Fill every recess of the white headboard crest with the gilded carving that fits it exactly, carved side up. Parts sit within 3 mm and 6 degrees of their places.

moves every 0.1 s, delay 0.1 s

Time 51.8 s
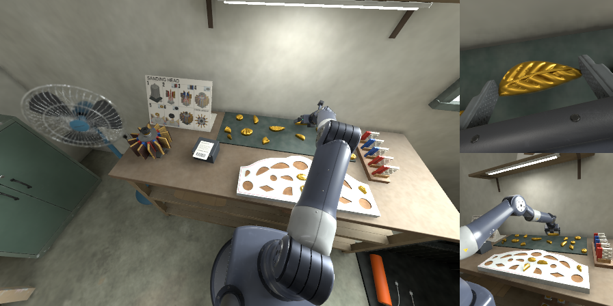C551 R618657439503574567600500496099e581579330

R525490450500504500500
R527494445499505500500
R527496444499506500500
R527496443499506501500
R527497444500506501500
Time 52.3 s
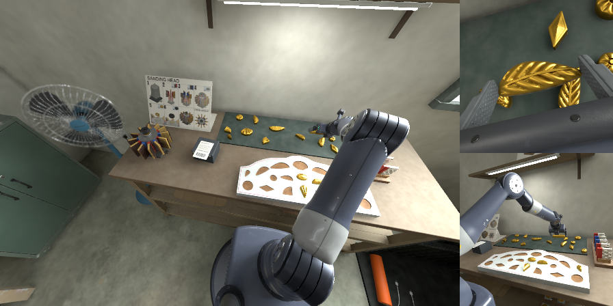C551 R631654413509574566599500487099e585564319

R528498444500506500500
R527498445499506500500
R520498458499505500500
R512499472500504500500
R506499487
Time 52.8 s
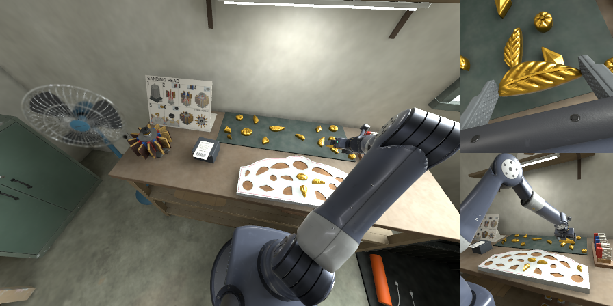C551 R644653386516574565597500476099e590553304

R502499495
hold
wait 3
R499499500
R499499501
hold
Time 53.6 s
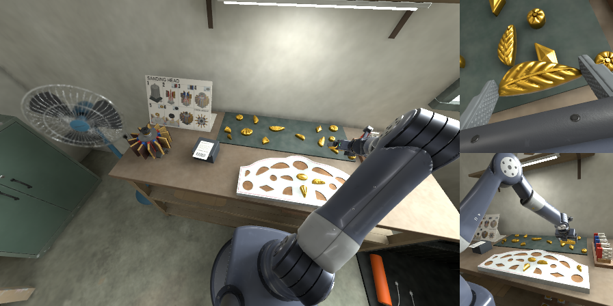C551 R644653385516574565597500476099e590553303

hold
hold
B500503500
B500514500
B500529500
B500542500
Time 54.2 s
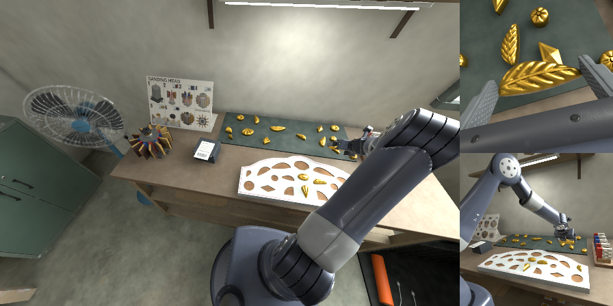C551 R644653386516575565597501476099e589553304

B500551500
B500558500
B500559500
B500555500
B500548500
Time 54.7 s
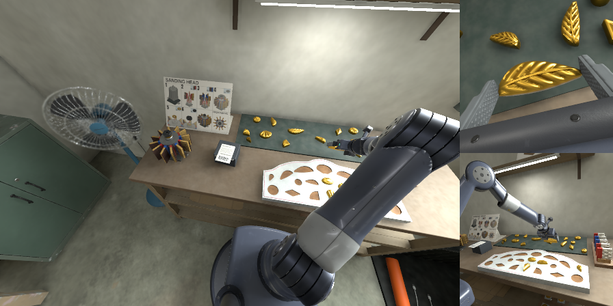C551 R645653385516574565597500476099e591553303

B500537500
B500523500
B500510500
hold
hold
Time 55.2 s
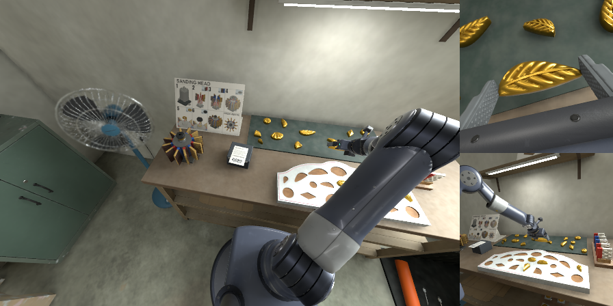C551 R645653385516574565597500476099e590553303

hold
hold
hold
R501499497
R505499488500501500500
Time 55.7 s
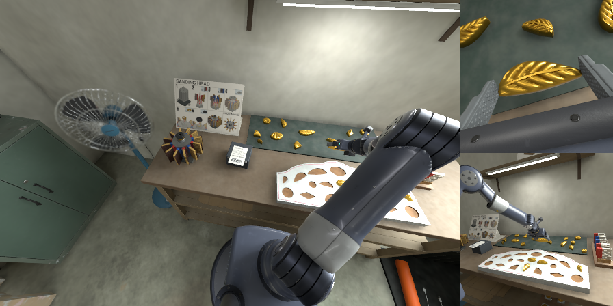C551 R645653385516574565597500476099e590553303

R511498475500502500500
R520497458500503500500
R526498445500505500500
R529499440500506500500
R529501440500506500500
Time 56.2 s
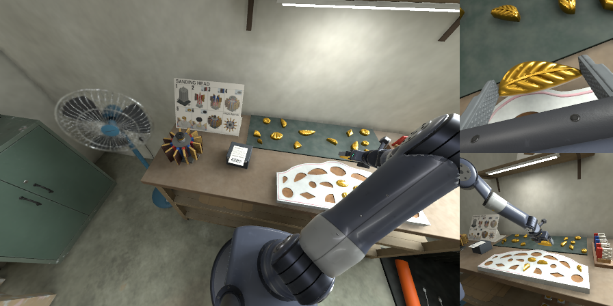C551 R656652362521574564595500469099e595549292

R524510450500506500500
R517519463500504500500
R508521480500502500500
R502517493
R499509500
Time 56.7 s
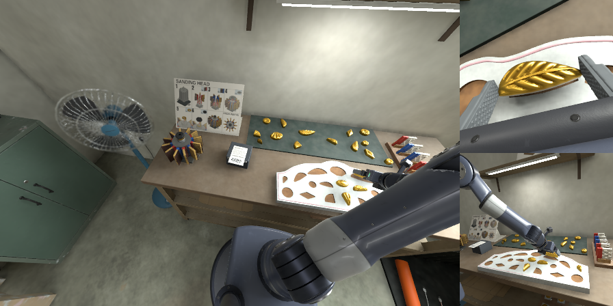C551 R664660346524574563593501463099e602552285

hold
hold
hold
R499502500500500500495
R499505500501500499500
R499506500
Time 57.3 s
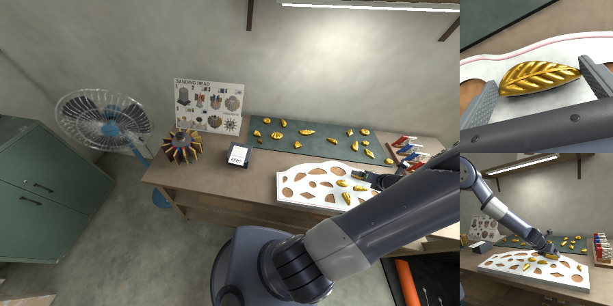C551 R664662346525574563593500463099e603553286

R500505499
R500505499
R499506499
hold
hold
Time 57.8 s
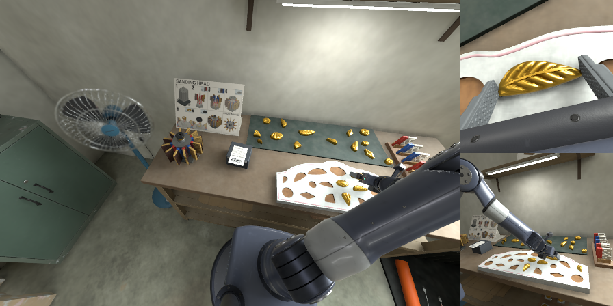C551 R664665346525573563593500463099e604554286

R500500500500500501511
hold
hold
R499500500
hold
